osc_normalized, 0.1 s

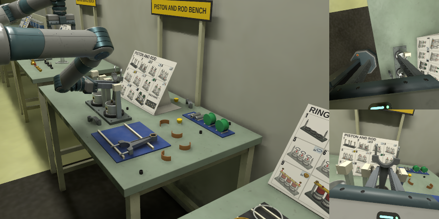R 663 112 172, 98 3 -19, 2 -100 -1, 35. L 501 380 329, 0 0 -100, 100 3 0, 100. Base. Camera 132 -1170 604, 50 78 -38, 84 -54 1

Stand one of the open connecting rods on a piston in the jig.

[-0.010, -0.002, -0.003, -0.005, -0.029, 0.000, 1.00, 0.000, 0.000, 0.000, 0.000, 0.000, 0.000, -0.56, 0.000, 0.000, 0.000]
